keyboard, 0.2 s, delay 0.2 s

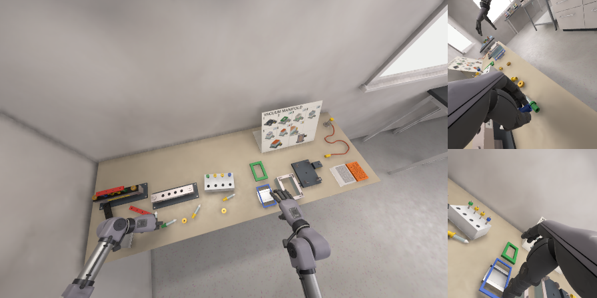R 255 760 100, -9 94 33, -25 -34 91, 96, tips 15 -12 123, 26 105 124, 5 106 125, -16 106 122, -40 102 103. L -365 888 11, -1 100 6, -99 0 -12, 13, tips 15 -31 124, 21 -57 125, 5 -62 125, -12 -43 56, -28 -40 51. Base. Head 0 62. Camera 968, 0 88 47, 100 0 0

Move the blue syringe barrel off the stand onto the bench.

L> a19 f24 s14 k2 l1 x13
